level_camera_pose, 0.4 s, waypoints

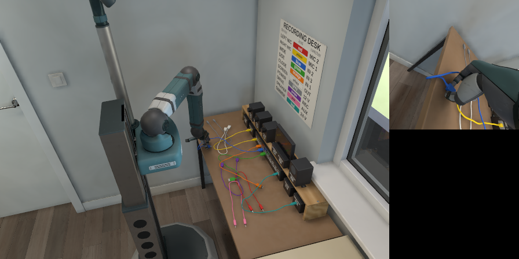R -25 1204 1412, 22 98 -3, 16 0 99, 7, tips 17 31 123, 15 62 125, 7 44 66. Base. Camera 1219, -5 60 80, 100 9 0
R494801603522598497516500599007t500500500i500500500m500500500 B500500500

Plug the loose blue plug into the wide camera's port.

R493802604540592503492500600000t499503499i500496499
